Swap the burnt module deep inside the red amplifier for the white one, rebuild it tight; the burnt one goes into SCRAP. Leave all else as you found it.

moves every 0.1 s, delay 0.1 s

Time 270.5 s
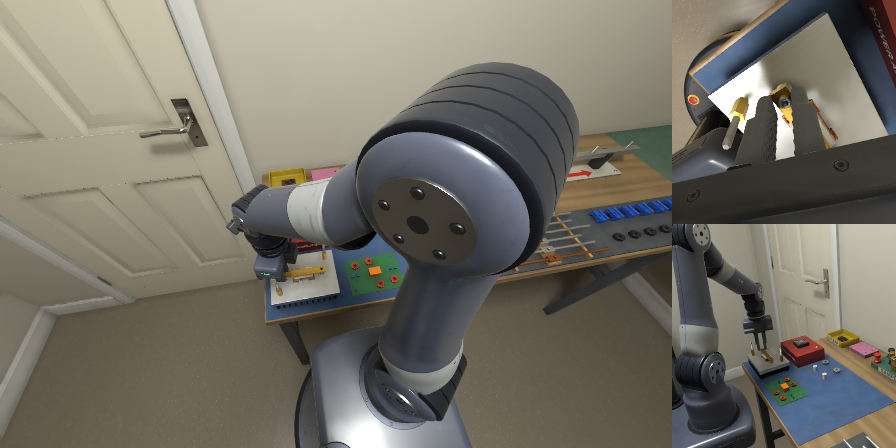C553 R469642318500600500502500600015e519527279

R500499500500447500500
R500499500500446500500
R501500500500446500500
R501500500500447499500
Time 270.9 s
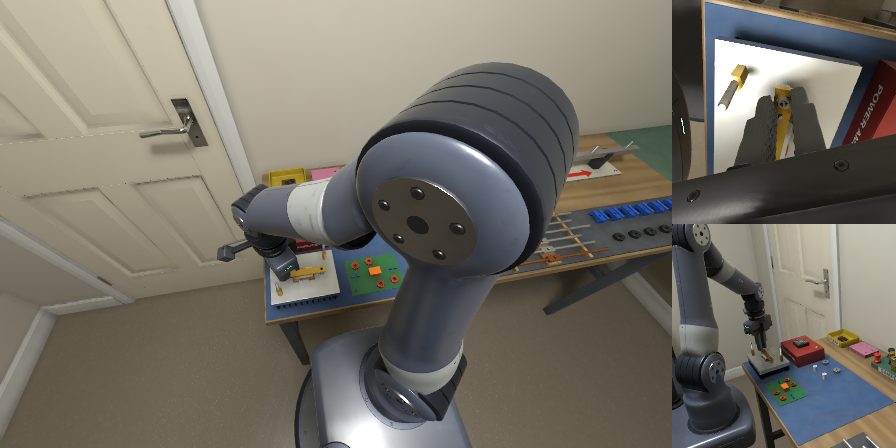C553 R468642319500600500430500572015e519527279

R501499500500447499500
R501499500500447500500
R501500500500447500500
R501500500500446500500
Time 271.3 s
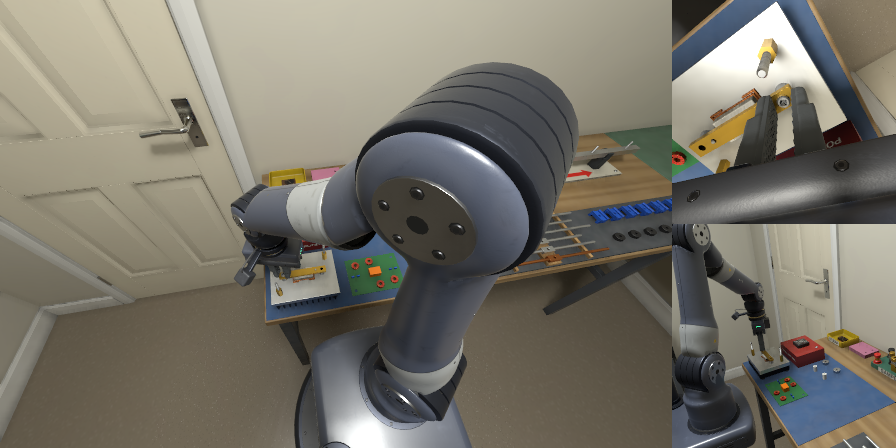C553 R469642319500600500400500500015e519527279

R500500500499447500500
R501499500500447500500
R501499500500447499500
R501500500500446499500
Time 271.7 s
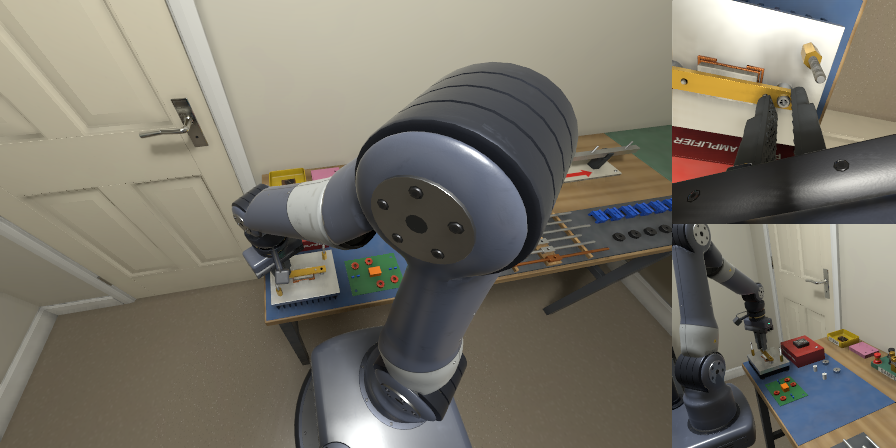C553 R469642319500600500430500429015e519527279

R500500500500446500500
R501500500500446500500
R501499500500447500500
R501500500500447500500
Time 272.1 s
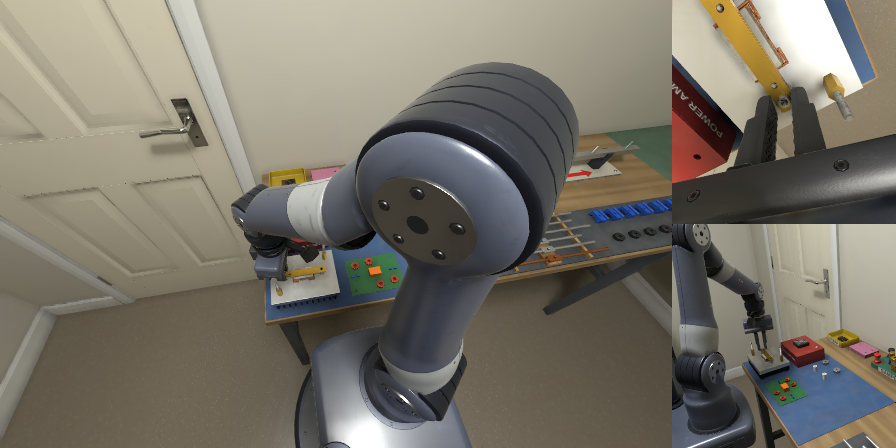C553 R469642319500600500503500400015e519527279

R501500500500450500500
R501500500500468499500
R500501500
hold
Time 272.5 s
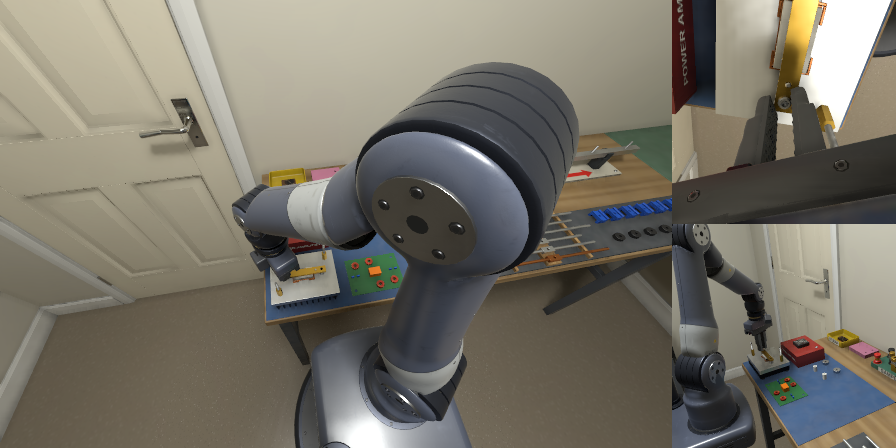C553 R469642319500600500562500421015e519527279

R501500500
hold
R501499500500500501485
hold
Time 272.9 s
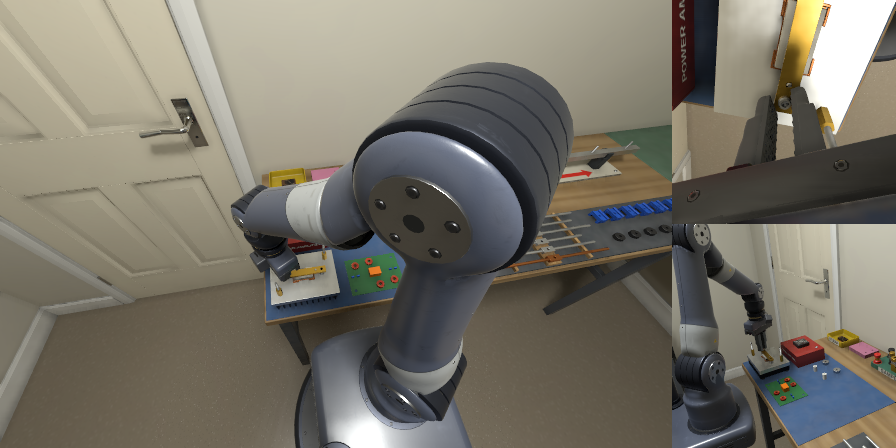C553 R468642319500600500565500424013e519527279

R500500500500500500500
hold
hold
hold
R501500500500506500500
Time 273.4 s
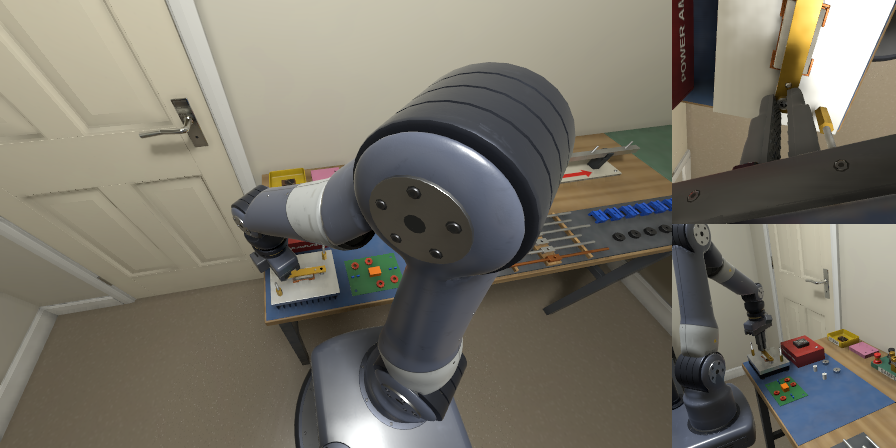C553 R469642319500600500565500424009e519527279

R501500500500512500500
R501500500500517500500
R500500500500521500500
R500500500500523501500
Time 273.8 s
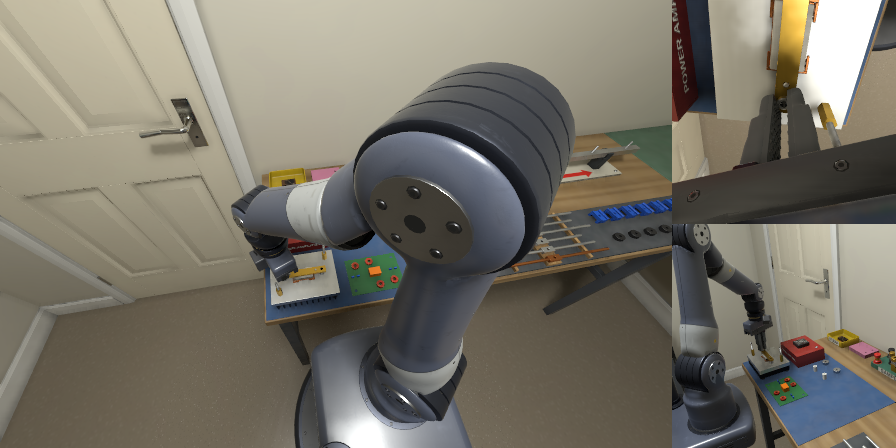C553 R469642319500600500552500415009e519527279

R500500500500523501500
R501500500500498500500
hold
hold
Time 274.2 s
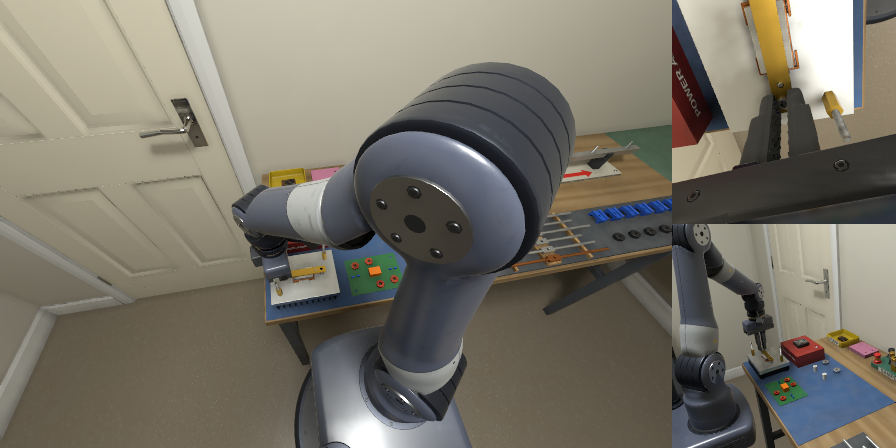C553 R469642319500600500534500406009e519527279

hold
hold
R501500500500506500500
R501500500500512500500
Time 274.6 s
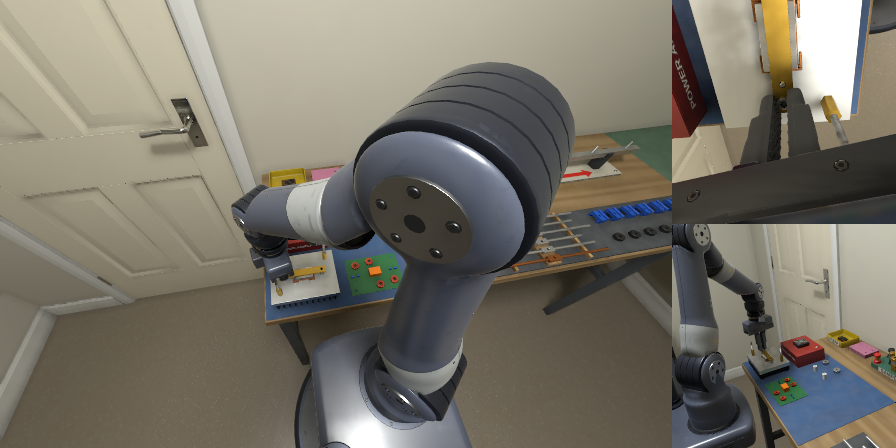C553 R469642319500600500539500408009e519527279

R501500500500510500500
hold
hold
R500500500500501500510
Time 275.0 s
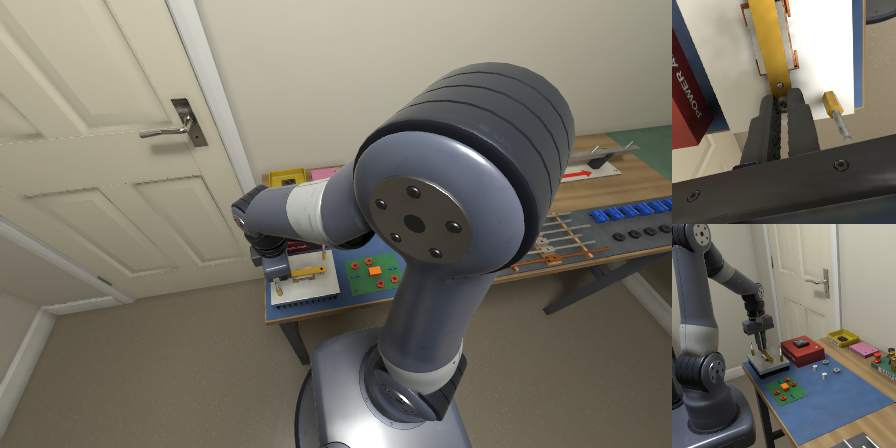C553 R469642319500600500528500404009e519527279

R500500500500500500507
hold
hold
R501499500
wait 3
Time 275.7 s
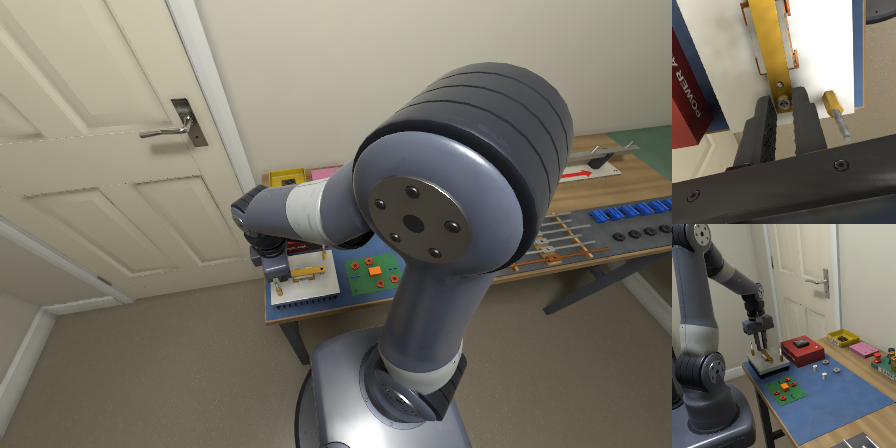C553 R469642319500600500528500404016e519527279

R501489500
R501478500
R502474503500496501500
R504478509500490500500
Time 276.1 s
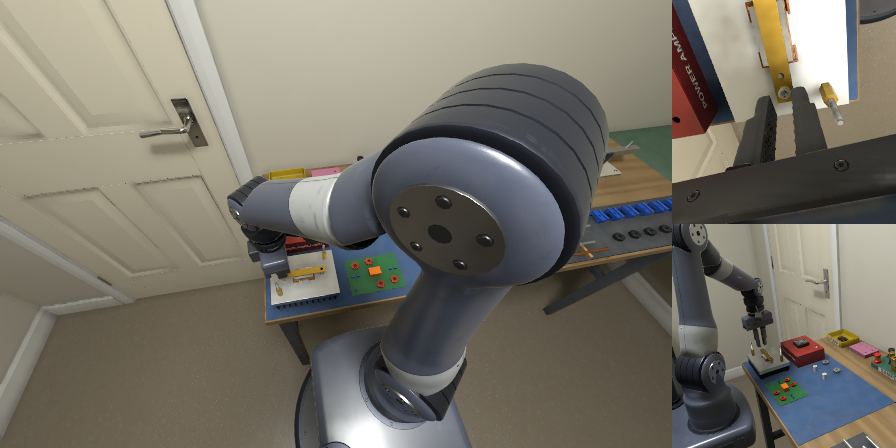C553 R469636319500600500529500404016e521526277

R508485522500485500500
R512491535500482500500
R514497544500482500500
R515501546500484500500
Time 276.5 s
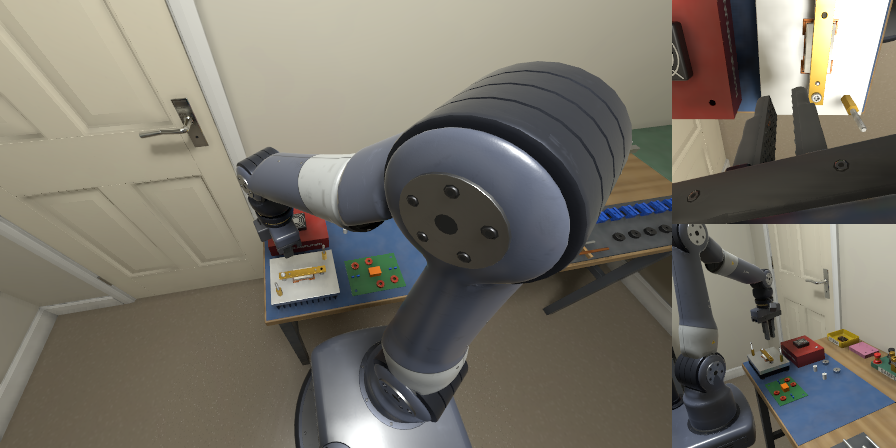C553 R472630328500600500547500412016e523526278

R516504547500485500500
R516506547501485500500
R516508547501485499500
R515510546501485499500
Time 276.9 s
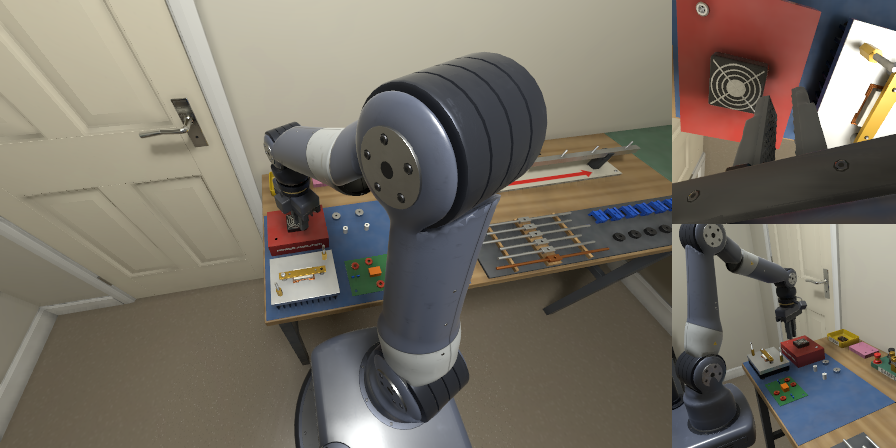C553 R479633351500600500568500427016e519529288

R514513542500484500500
R512515536500483500500
R508514524501487500500
R505511513501493500500
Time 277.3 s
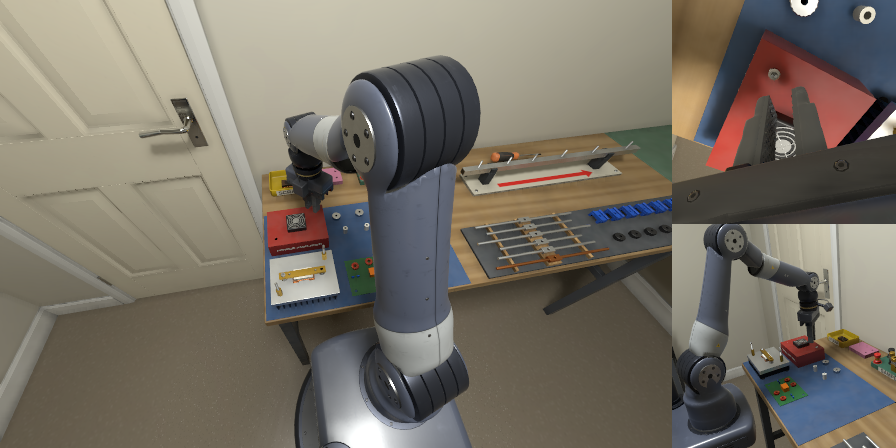C553 R484639368500600499584499445016e516534302

R502506504501497500500
R501502501
hold
hold
R501505500
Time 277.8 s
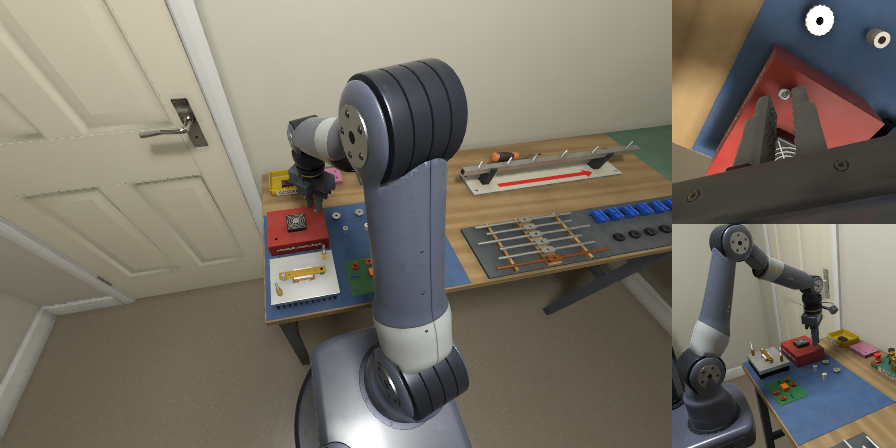C553 R485641370500600500586500449016e516536305

R502511500
R502509500
R501503500
hold
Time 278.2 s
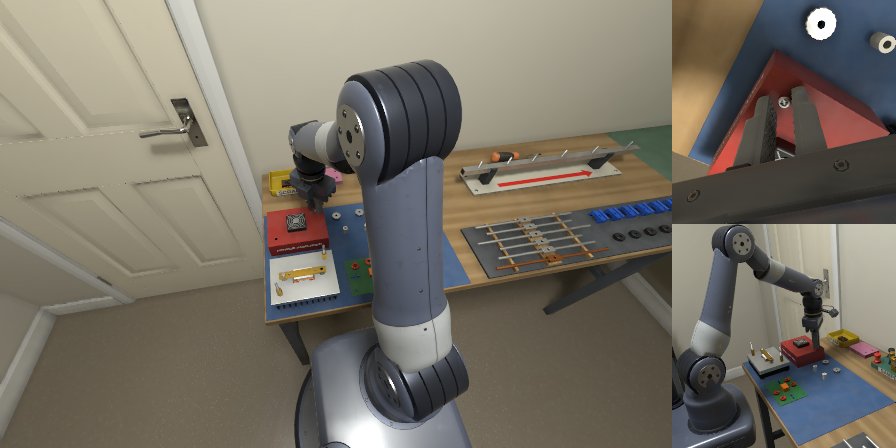C553 R485644370500600500586500449016e515536307

R501500500500500500484
hold
hold
hold
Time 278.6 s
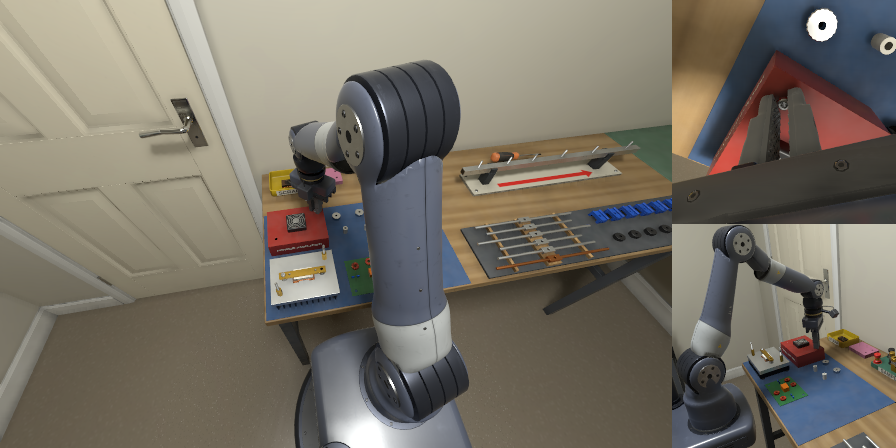C553 R485645370500600500586500449009e515537307

hold
hold
R500486499
R501474498500498500500
R502469493500491500500
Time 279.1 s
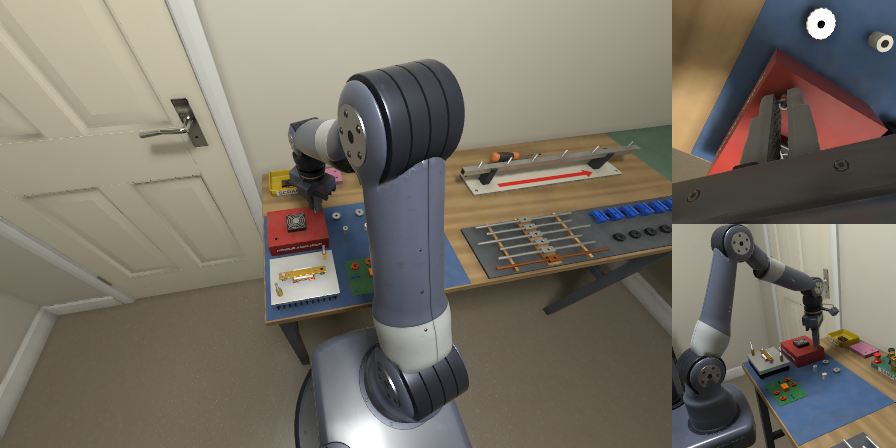C553 R485643370500600500586500449009e515536306

R503471486500483500500
R504472471500478500500
R506474458499475500500
R507477450499475500500
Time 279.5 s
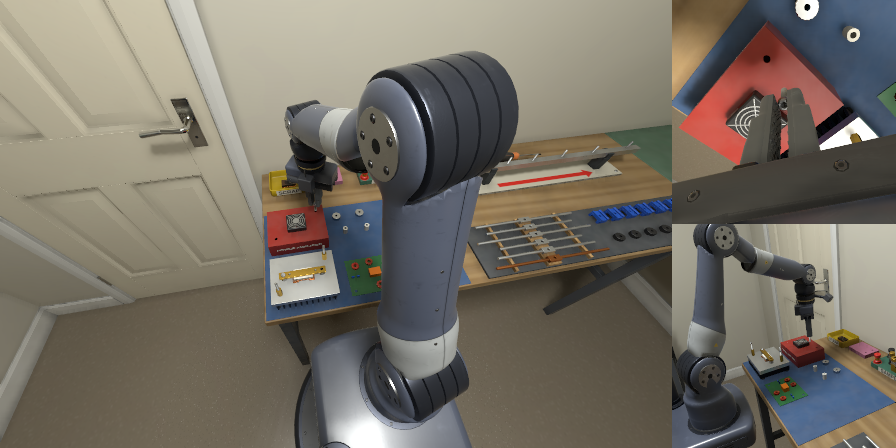C553 R486628361500600501596500474009e520531296

R507482449499477500500
R507488446499477500500
R507495446500476500500
R506508451500475500500
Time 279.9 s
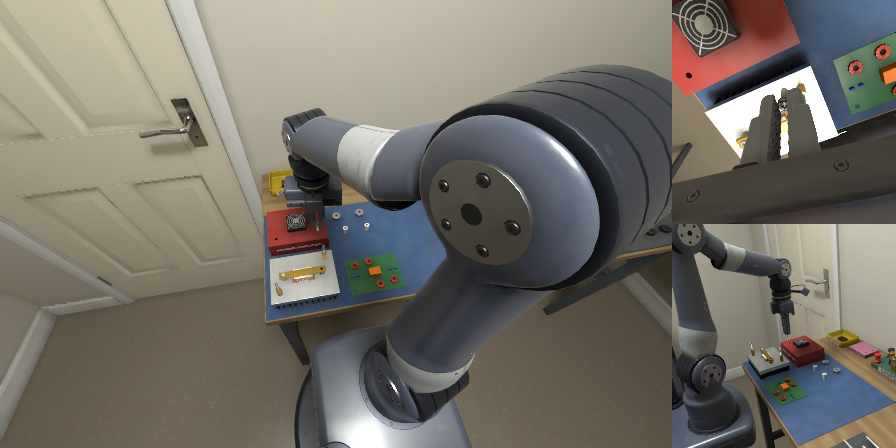C553 R489621339500600500600500509009e528526276

R506519457499475500500
R504526472499482500500
R502527486499490500500
R501521495499495500500
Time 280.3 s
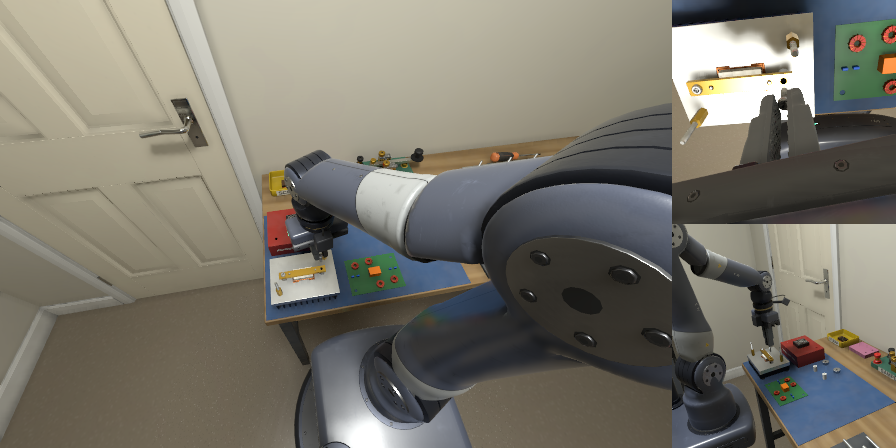C553 R491630324500600500592500539009e534525266

R501512499
R501505500
hold
hold
